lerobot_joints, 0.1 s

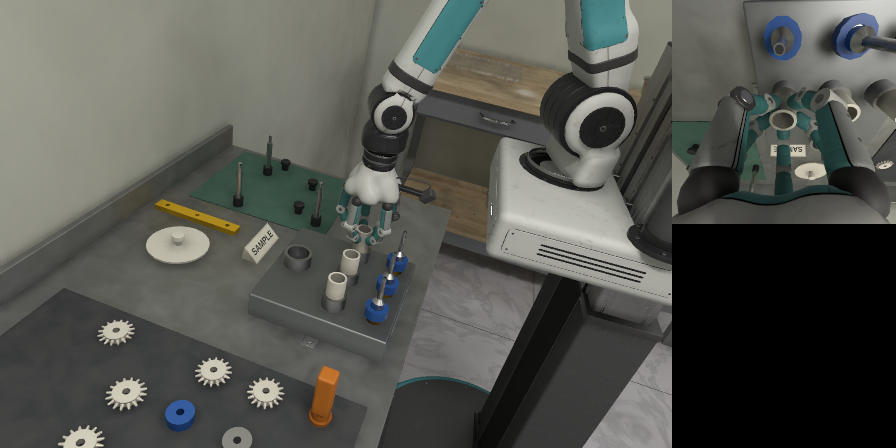R joints -16 17 143 -4 21 -12, 367 85 112, 1 -2 -100, 85 52 -1, 24, tips 0 -21 146, 19 -7 145, 11 16 146, -12 15 147, -20 -6 146. Torso joints 734. Base. Camera 274 879 638, 15 -82 -54, -95 -27 15
{"j1.pos": -16.3, "j2.pos": 16.7, "j3.pos": 142.6, "j4.pos": -3.7, "j5.pos": 20.8, "j6.pos": -11.7, "grip.pos": 15, "thumb_x.pos": 0.0, "thumb_y.pos": -21.2, "thumb_z.pos": 146.1, "index_x.pos": 19.4, "index_y.pos": -6.6, "index_z.pos": 145.4, "middle_x.pos": 11.4, "middle_y.pos": 15.8, "middle_z.pos": 145.5, "ring_x.pos": -12.2, "ring_y.pos": 15.4, "ring_z.pos": 146.5, "little_x.pos": -19.9, "little_y.pos": -6.2, "little_z.pos": 146.5, "t1.pos": 734.4, "forward.pos": 0.0, "left.pos": 0.0, "turn_left.pos": 0.0}

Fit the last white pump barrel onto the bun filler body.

{"j1.pos": -16.3, "j2.pos": 18.4, "j3.pos": 142.4, "j4.pos": -3.8, "j5.pos": 19.3, "j6.pos": -11.5, "grip.pos": 6, "thumb_x.pos": 0.0, "thumb_y.pos": 4.3, "thumb_z.pos": 130.0, "index_x.pos": -11.5, "index_y.pos": 3.4, "index_z.pos": 122.7, "middle_x.pos": -7.7, "middle_y.pos": -10.1, "middle_z.pos": 123.5, "ring_x.pos": 6.7, "ring_y.pos": -14.7, "ring_z.pos": 119.8, "little_x.pos": 14.7, "little_y.pos": 5.2, "little_z.pos": 119.6, "t1.pos": 734.0, "forward.pos": 0.1, "left.pos": 0.0, "turn_left.pos": 0.0}
